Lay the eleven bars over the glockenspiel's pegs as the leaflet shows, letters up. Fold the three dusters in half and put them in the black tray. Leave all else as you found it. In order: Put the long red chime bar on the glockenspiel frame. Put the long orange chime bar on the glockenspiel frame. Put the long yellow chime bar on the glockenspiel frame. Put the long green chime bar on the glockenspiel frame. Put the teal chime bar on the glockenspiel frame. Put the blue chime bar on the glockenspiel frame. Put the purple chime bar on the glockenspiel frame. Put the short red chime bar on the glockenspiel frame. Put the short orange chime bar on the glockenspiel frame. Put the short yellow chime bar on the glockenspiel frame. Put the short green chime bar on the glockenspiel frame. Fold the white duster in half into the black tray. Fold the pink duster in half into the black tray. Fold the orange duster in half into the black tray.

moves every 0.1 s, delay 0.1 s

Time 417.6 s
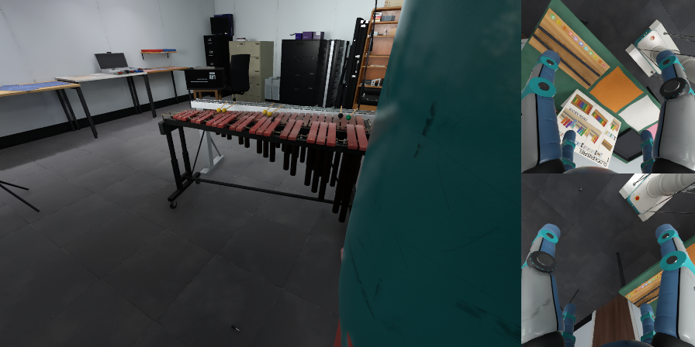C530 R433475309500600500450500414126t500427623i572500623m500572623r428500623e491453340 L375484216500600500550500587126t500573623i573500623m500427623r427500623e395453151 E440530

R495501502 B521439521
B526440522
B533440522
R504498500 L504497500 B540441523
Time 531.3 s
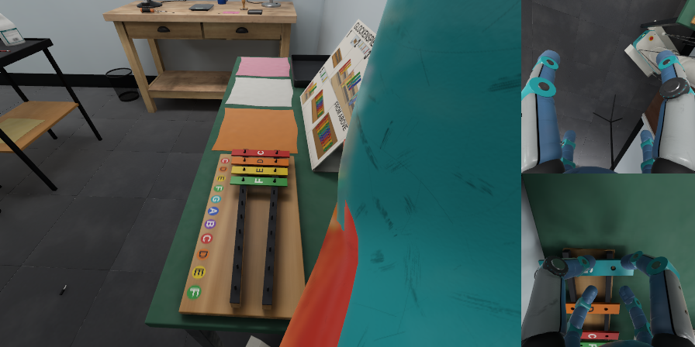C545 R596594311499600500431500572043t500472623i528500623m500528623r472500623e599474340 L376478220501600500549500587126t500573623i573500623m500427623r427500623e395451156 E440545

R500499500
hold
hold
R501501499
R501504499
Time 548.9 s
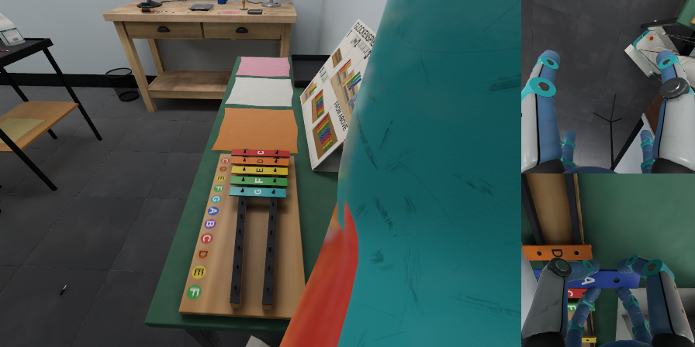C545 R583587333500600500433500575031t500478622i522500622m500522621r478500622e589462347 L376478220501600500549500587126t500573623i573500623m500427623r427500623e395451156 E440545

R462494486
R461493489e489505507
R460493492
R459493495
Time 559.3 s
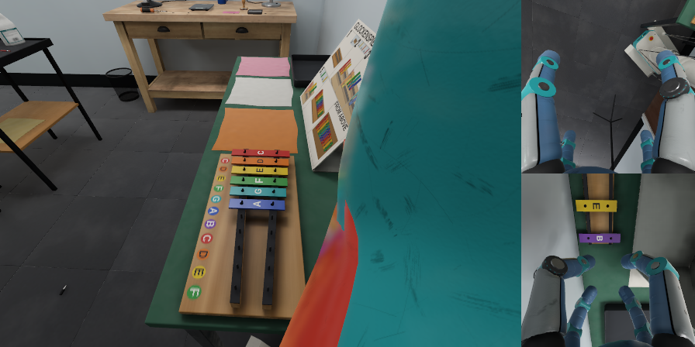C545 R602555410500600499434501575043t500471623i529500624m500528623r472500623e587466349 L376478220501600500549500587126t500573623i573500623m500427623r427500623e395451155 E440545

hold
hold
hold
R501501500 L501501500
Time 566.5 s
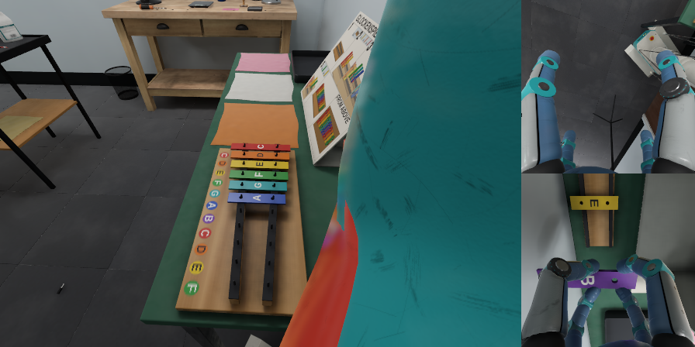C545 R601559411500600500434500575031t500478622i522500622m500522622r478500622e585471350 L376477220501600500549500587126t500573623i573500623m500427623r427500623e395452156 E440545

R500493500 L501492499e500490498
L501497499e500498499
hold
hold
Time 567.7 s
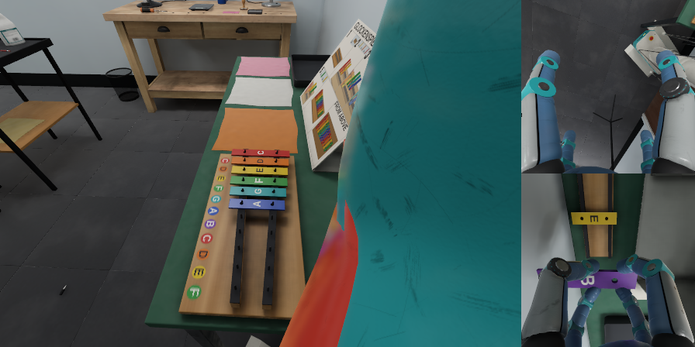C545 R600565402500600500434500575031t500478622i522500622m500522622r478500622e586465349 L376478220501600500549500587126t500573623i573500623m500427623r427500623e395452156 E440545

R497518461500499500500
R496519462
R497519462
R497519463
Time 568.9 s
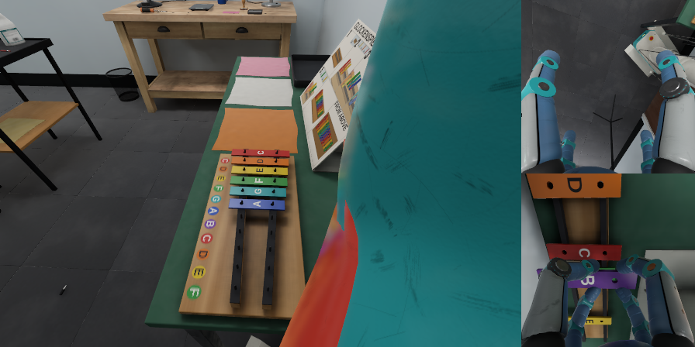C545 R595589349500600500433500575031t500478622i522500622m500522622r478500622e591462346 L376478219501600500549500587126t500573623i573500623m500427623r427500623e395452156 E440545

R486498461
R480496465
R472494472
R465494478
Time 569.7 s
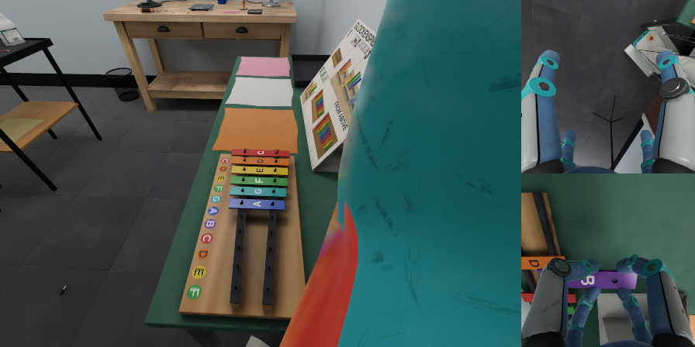C545 R568585327500600500433500574031t500478622i522500622m500522622r478500622e586464349 L376478220501600500549500587126t500573623i573500623m500427623r427500623e395452156 E440545

R459493490
R458493492
R458494493e485514508
R458495494m501476487r524499487e484517508
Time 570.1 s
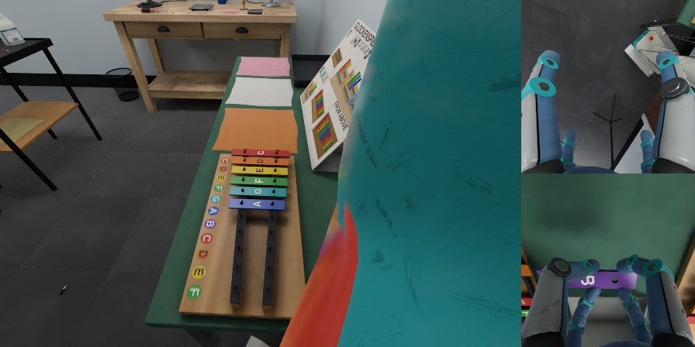C545 R552583324500600500433500574031t500478622i522500622m500522622r478500622e583468351 L376478219501600500549500587126t500573623i573500623m500427623r427500623e395452156 E440545

R458496494e484521506
R458497493500501500500e483523506
R458497493m501476487r524499487
R458498492m501476487r524499487
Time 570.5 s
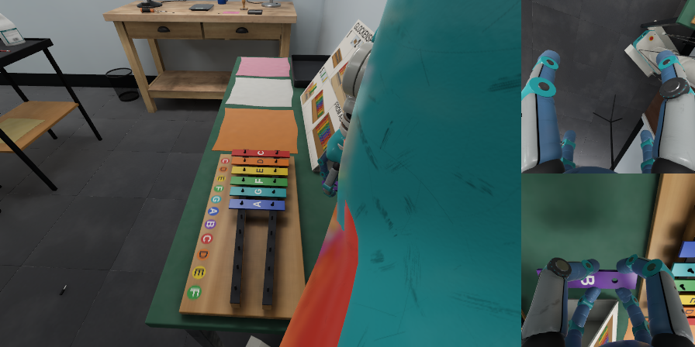C545 R534582321500600500434500575031t500478622i522500622m500522621r478500622e576476354 L376478219501600500549500587126t500573623i573500623m500427623r427500623e395452156 E440545

R458499492m501476487r524499487
R458499492m501476487r524499487
R458499492m501476487r524499487
R458499491500499500500m501476487r524499487
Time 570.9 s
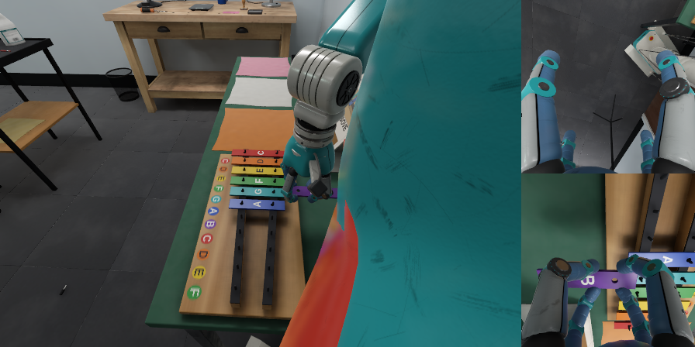C545 R515582318500600500434500575031t500478622i522500622m500522621r478500622e566487356 L376478219501600500549500587126t500573623i573500623m500427623r427500623e395452156 E440545

R459498490m501476487r524499487
R460499490m501476487r524499487e465518498
R466503491i475499487m501476488r524499488
R474507492i475499487m501476488r524499488
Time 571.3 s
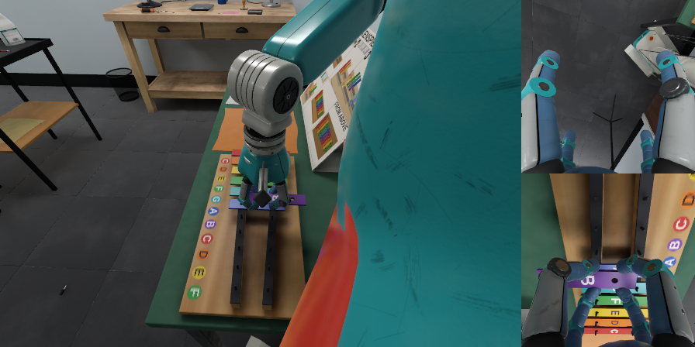C545 R498583314500600500433500574031t500478622i522500622m500522621r478500622e551497355 L376478220501600500549500587126t500573623i573500623m500427623r427500623e395452156 E440545

R482509493m501476487r524499487
R488507495500500501500i475499487m501476487r524499487
R495503497i475499487m501476487r524499487
R499500499i475499487m502476487r524499487
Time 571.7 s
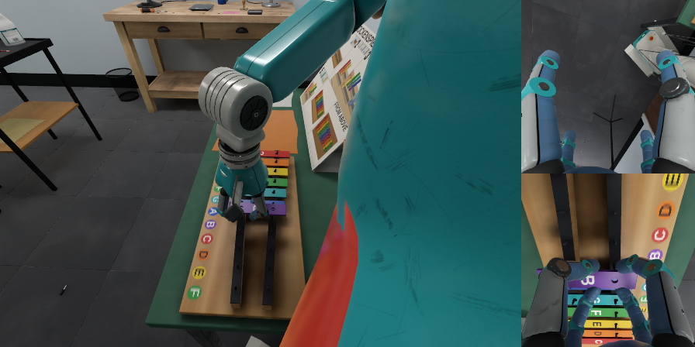C545 R490586311500600500433500574031t500478622i522500622m500522622r478500622e543503353 L376478219501600500549500587126t500573623i573500623m500427623r427500623e395452155 E440545

Ri475499487m502476487r524499487
Ri475499487m502476487r524499487
Ri475499487m502476487r524499487
Rt500517491i475499487m502476487r524499487
Ri475499487m502476487r524499487
R501499499i475499486m502476487r524499487
Ri475499487m502476487r524499487
Ri475499487m502476487r524499487
Ri475499487m502476487r524499487
Ri475499487m502476487r524499487
R501500500i475499487m502476487r524499487
R501502500i475499487m502476487r524499487
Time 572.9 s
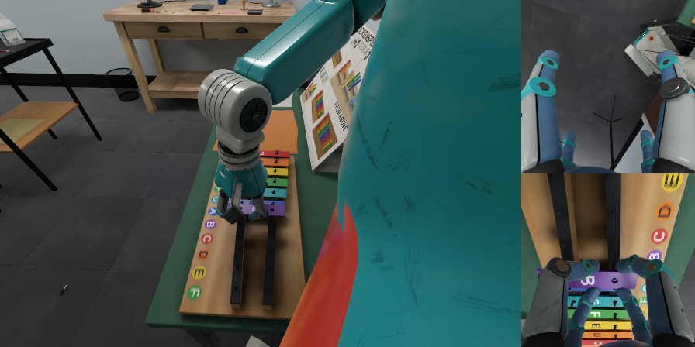C545 R490587311500600500433500574031t500478622i522500622m500522622r478500622e543504353 L376478220501600500549500587126t500573623i573500623m500427623r427500623e395452155 E440545

R501503500i475499487m502476487r524499487
R501503499i475499487m502476487r524499487
R501503500i475499487m502476487r524499487
R500503500501501500500i475499487m502476487r524499487
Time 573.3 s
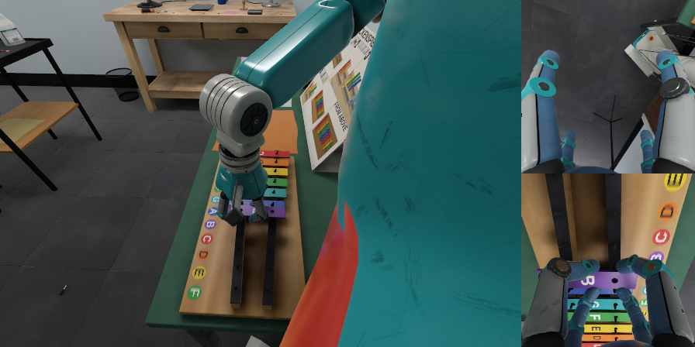C545 R490588311500600500433500574031t500478622i522500622m500522622r478500622e543504352 L376478220501600500549500587126t500573623i573500623m500427623r427500623e395452155 E440545

R500502500i475499487m502476487r524499487
R501503500500500500500t500516492i475499487m502476487r524499487
R501504500i475499487m502476487r524499487
R501503499i475499487m502476487r524499487
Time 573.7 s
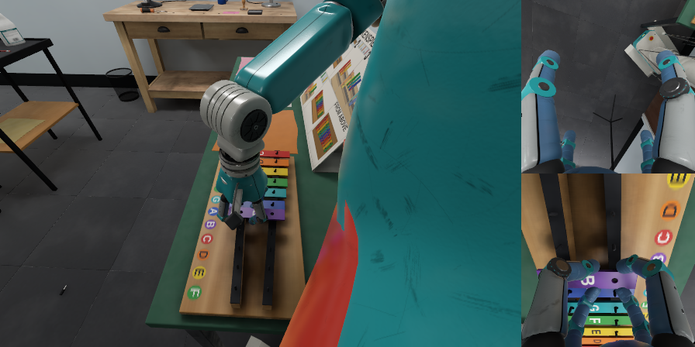C545 R490590311500600500434500575031t500478622i522500622m500522622r478500622e543506352 L376478220501600500549500587126t500573623i573500623m500427623r427500623e395452155 E440545

R500502499i475499487m502476487r524499487
Ri475499487m502476487r524499487
Ri475499487m502476487r524499487
Ri475499487m502476487r524499487
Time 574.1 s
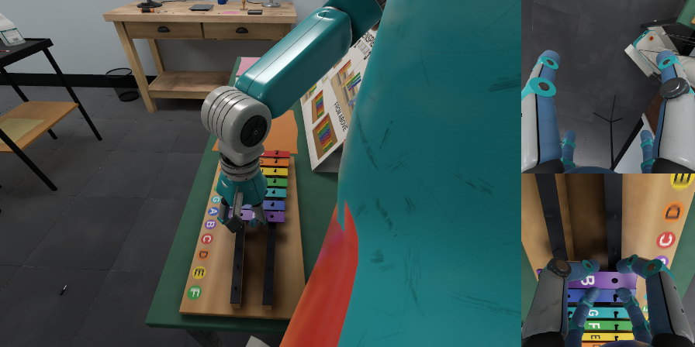C545 R490592311500600500433500575031t500478622i522500622m500522622r478500622e543506351 L376478219501600500549500587126t500573623i573500623m500427623r427500623e395452156 E440545

Ri475499487m502476487r524499487
R501499500t500514493i479499489m502479489r521499489
Rt500506498i490500497m501491497r509500497
R501498500t500499500i501500500m500501500r499500500
Rt500498500i502500500m500502500r498500500
Rt500498500i502500500m500502500r497500500
Rt500498500m500502500
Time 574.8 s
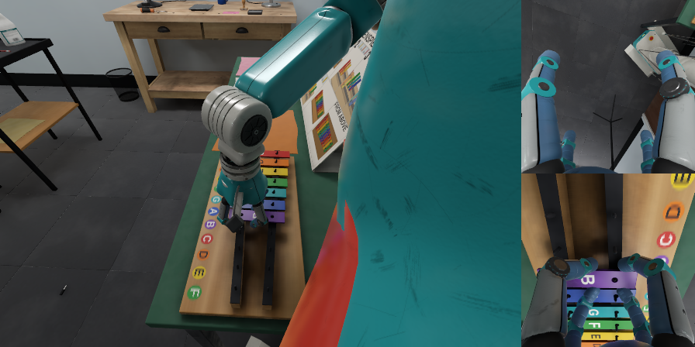C545 R490592311500600500433500575036t500475622i525500622m500524622r476500622e543506351 L376478219501600500549500587126t500573623i573500623m500427623r427500623e395452155 E440545

Ri501500500
R500498500
Rt500500499i500500499
Rt500501499i500500499
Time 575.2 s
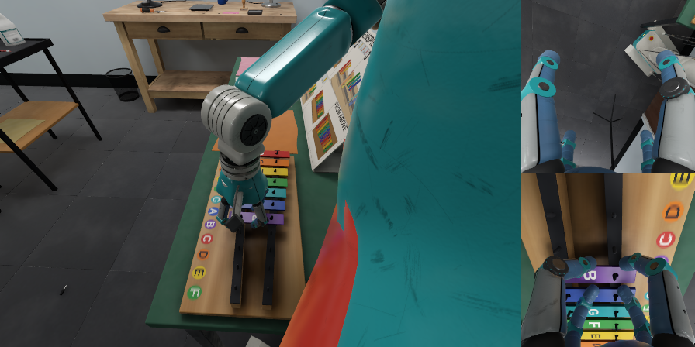C545 R490591311500600500433500575039t500473622i526500622m500526622r475500622e543506351 L376478220501600500549500587126t500573623i573500623m500427623r427500623e395452156 E440545

R501498500i501500500m500501500r498500500
hold
Rt500500501
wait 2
R501492499
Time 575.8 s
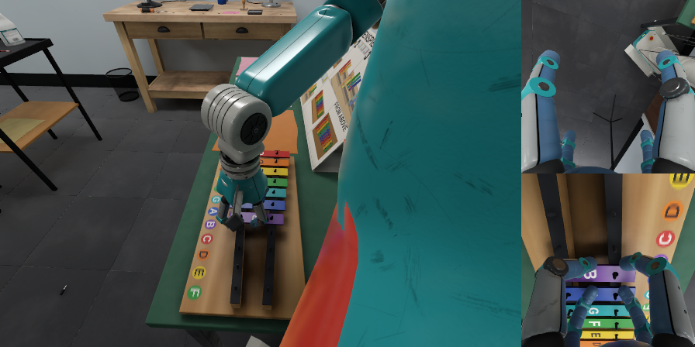C545 R490591311500600500433500575039t500474622i526500622m500527622r473500622e543506351 L376478220501600500549500587126t500573623i573500623m500427623r427500623e395452156 E440545

R502486500t500499501i501500501m500501501r499500501
R508483504
R517484509
R529488513t500499500
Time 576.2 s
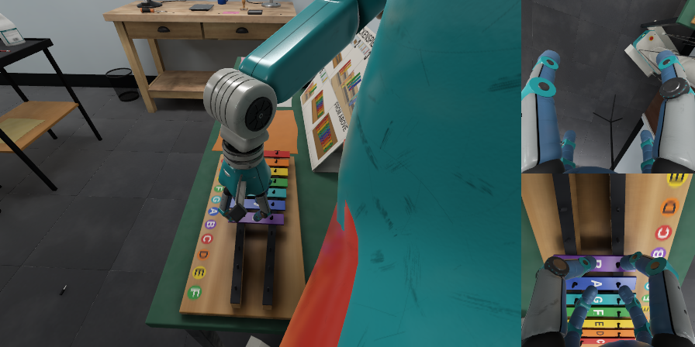C545 R493586313500600500433500575041t500473623i527500623m500528623r472500623e545503353 L376478219501600500549500587126t500573623i573500623m500427623r427500623e395452156 E440545

R538493515
R543496513
R544498509e530475503
R545499507e528475501
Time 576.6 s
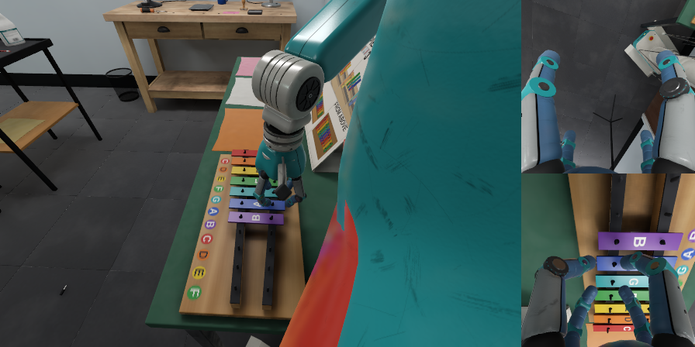C545 R511583319500600500433500575042t500472623i527500623m500528623r472500623e561491356 L376478219501600500549500587126t500573623i573500623m500427623r427500623e395452156 E440545

R544500506e529478498
R545500506
R546500506
R545500505
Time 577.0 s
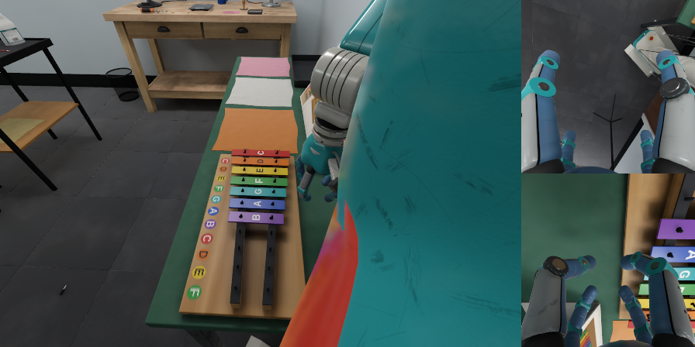C545 R528584321499600500433499575042t500472623i527500623m500528623r472500623e570483355 L376478220501600500549500587126t500573623i573500623m500427623r427500623e395452156 E440545

R545500506500500499500
R544501506
R545502506
R545502506
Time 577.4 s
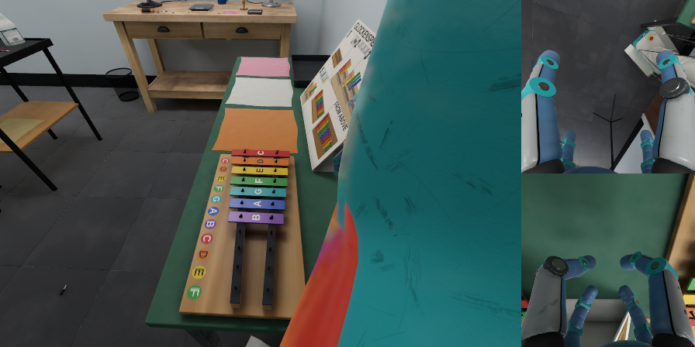C545 R550585324500600500434500575042t500472623i527500623m500528623r472500623e581471352 L376478220501600500549500587126t500573623i573500623m500427623r427500623e395452156 E440545

R545502506
R544502507
R544503509
R543503512
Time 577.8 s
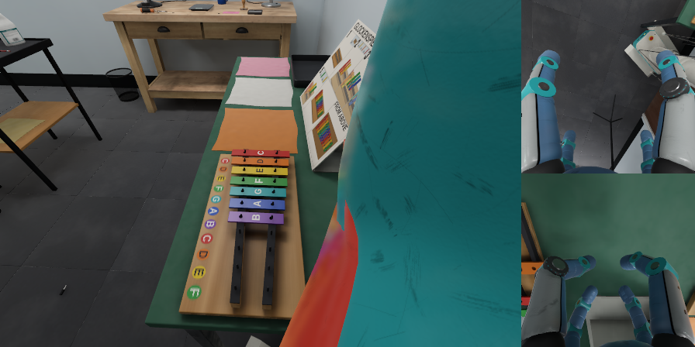C545 R569586328500600500434500575042t500472623i527500623m500528623r472500623e586465349 L376478220501600500549500587126t500573623i573500623m500427623r427500623e395452156 E440545

R543504514
R541504516
R540505518
R536507524
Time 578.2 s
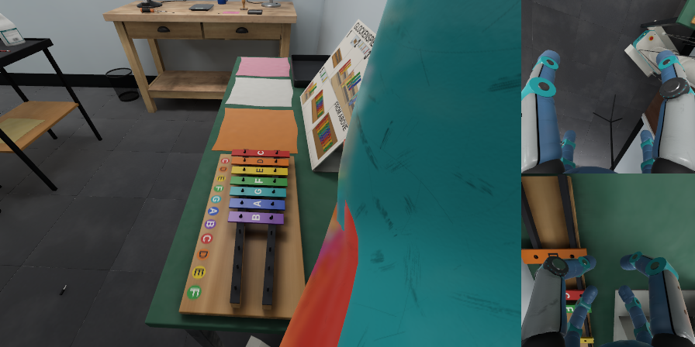C545 R585588334500600500434500575042t500472623i527500623m500528623r472500623e589463347 L376478219501600500549500587126t500573623i573500623m500427623r427500623e395452156 E440545

R530509528
R521509529
R514509526500501500500
R508507520
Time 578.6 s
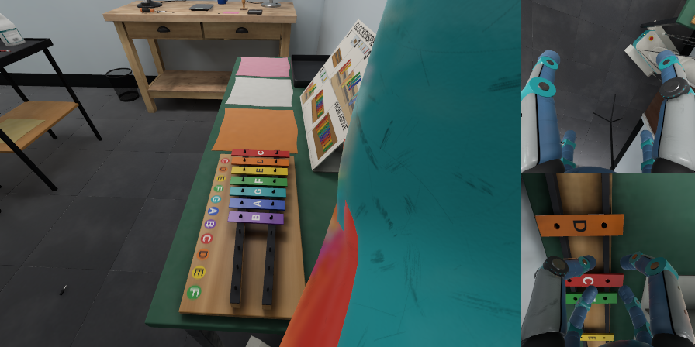C545 R596592345500600500434500575042t500472623i527500623m500528623r472500623e592465345 L376478219501600500549500587126t500573623i573500623m500427623r427500623e395452156 E440545

R505505514
R503502508
hold
hold
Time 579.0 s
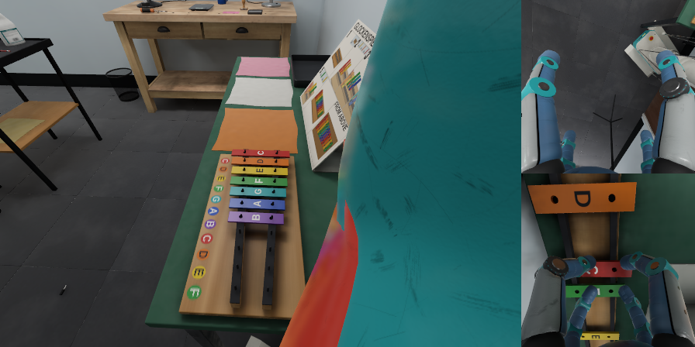C545 R599595351500600500434500576042t500472623i527500623m500528623r472500623e593468344 L376478219501600500549500587126t500573623i573500623m500427623r427500623e395452156 E440545

hold
R500499499500501501500
hold
R501501500500500500500
R500504501
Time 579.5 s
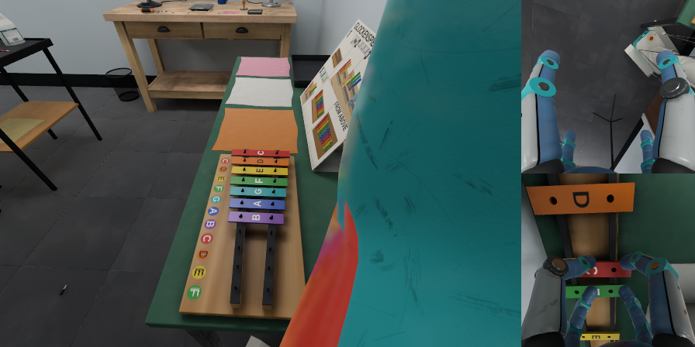C545 R598595350500600500435500576042t500472623i527500623m500528623r472500623e594469344 L376478219501600500549500587126t500573623i573500623m500427623r427500623e395452156 E440545

R499505500
R499505500
R500504501
R501504500
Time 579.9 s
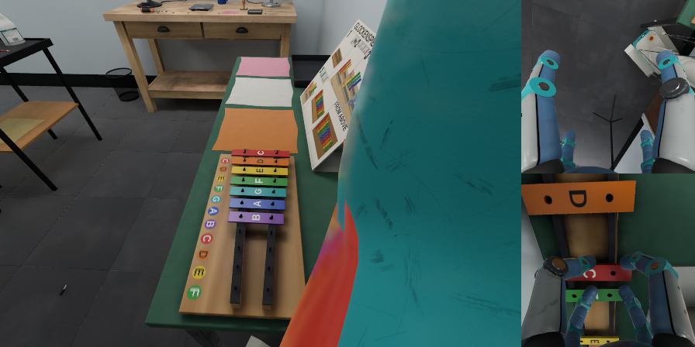C545 R598597351500600500435500576042t500472623i527500623m500528623r472500623e593471344 L376478220501600500549500587126t500573623i573500623m500427623r427500623e395452156 E440545

R501504499
R501504500
R500503500
R500502500
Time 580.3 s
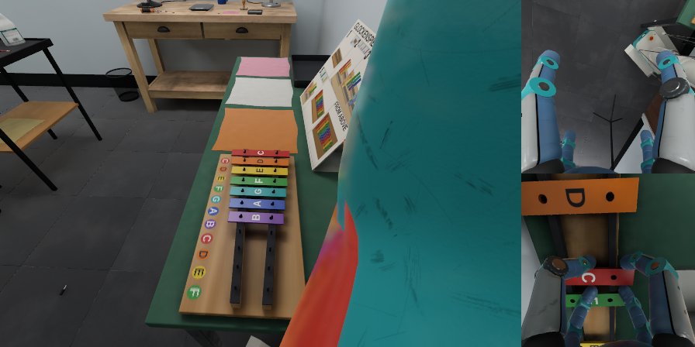C545 R598599351500600500435500576042t500472623i527500623m500528623r472500623e593473344 L376478219501600500549500587126t500573623i573500623m500427623r427500623e395452156 E440545

hold
R501500500
Rt500504500i496500500m500496500r504500500
Rt500505500i495500500m500495500r505500500
hold
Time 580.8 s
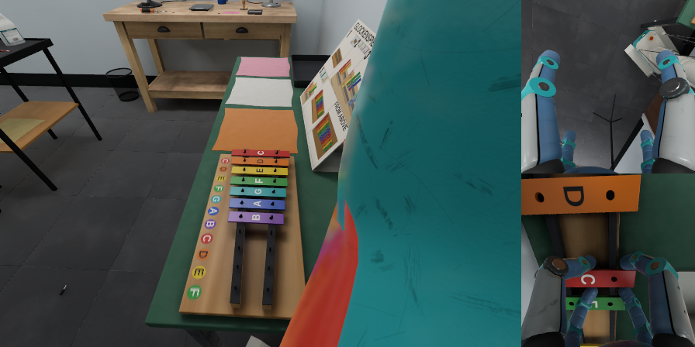C545 R598600351500600500435500576041t500473623i527500623m500527623r473500623e593474344 L376478219501600500549500587126t500573623i573500623m500427623r427500623e395452156 E440545

Rt500505498i492500497m500492497r508500497
Rt500512494i481500491m500482491r518500491
Rt500518491i474500486m500474486r526500486
Ri475500486
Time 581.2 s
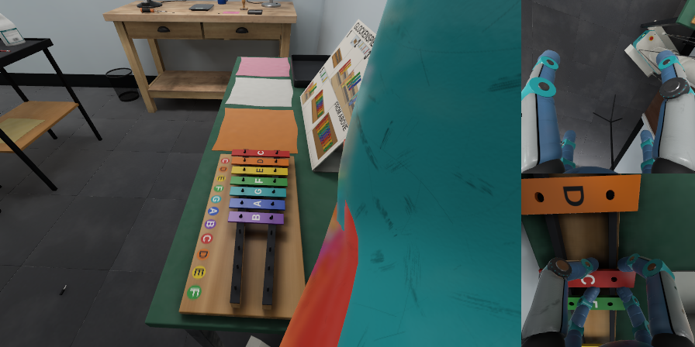C545 R598600351500600500435500576033t500477623i523500623m500523622r477500622e593474344 L376478219501600500549500587126t500573623i573500623m500427623r427500623e395452156 E440545

Rt500517491i475500486r525500487
Rm500476487
hold
hold
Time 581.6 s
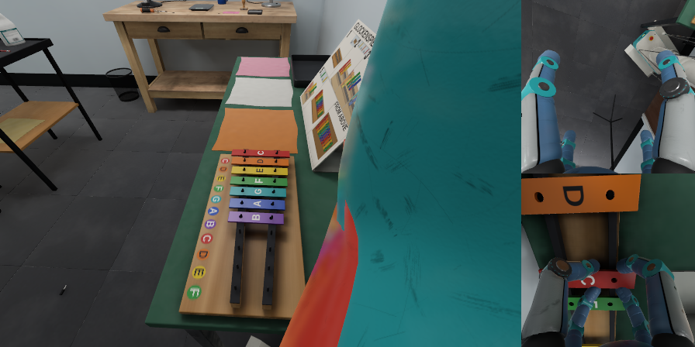C545 R598600351500600500435500576031t500478622i522500622m500522622r478500622e593474344 L376478220501600500549500587126t500573623i573500623m500427623r427500623e395452156 E440545

hold
R500493499
R499486498
R496482493
R492481486500499500500
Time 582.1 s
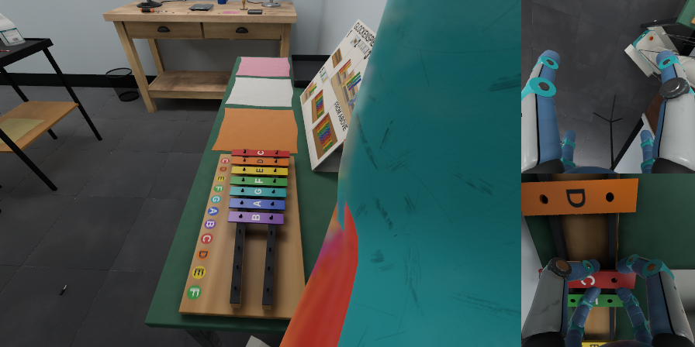C545 R598598350500600500435500576031t500478622i522500622m500522622r478500622e593471344 L376478220501600500549500587126t500573623i573500623m500427623r427500623e395452156 E440545

R488482476
R483484468500499500500e492486505
R476488468e489492507
R469490474e489495507
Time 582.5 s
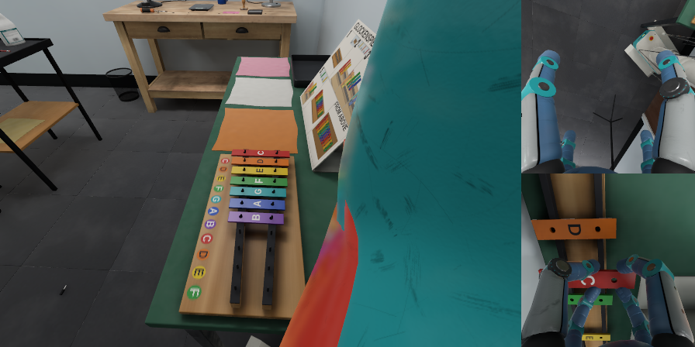C545 R593590341500600500434500575031t500478622i522500622m500522622r478500622e591464346 L376478220501600500549500587126t500573623i573500623m500427623r427500623e395452156 E440545

R466492478e489499507 L500499500
R464493480e490503506
R462494484e492505505
R461495486
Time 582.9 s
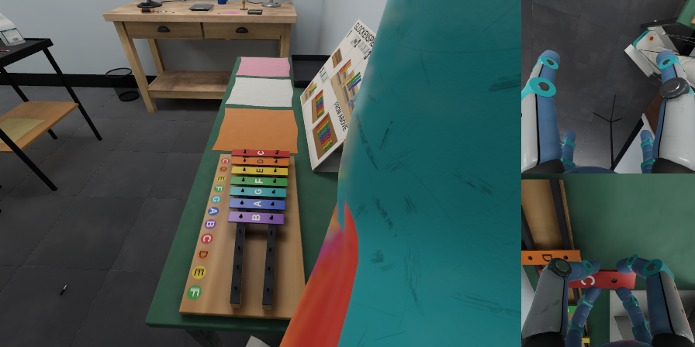C545 R578587331500600500434500575031t500478622i522500622m500522622r478500622e587463349 L376478220501600500549500587126t500573623i573500623m500427623r427500623e395452156 E440545

R459495489
R459495492
R458495494
R458496494
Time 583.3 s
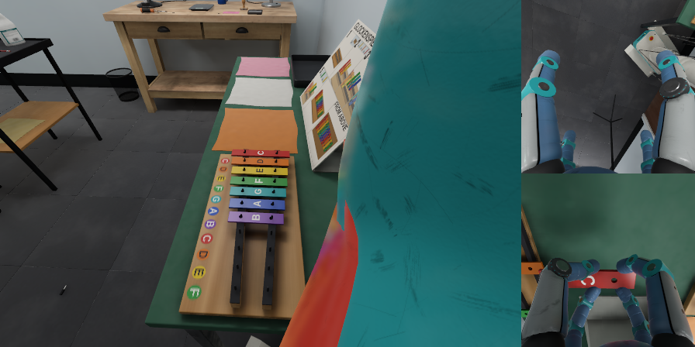C545 R560585326500600500433500575031t500478622i522500622m500522622r478500622e583466351 L376478220501600500549500587126t500573623i573500623m500427623r427500623e395452156 E440545

R458497495
R458497495
R458497493
R458497491
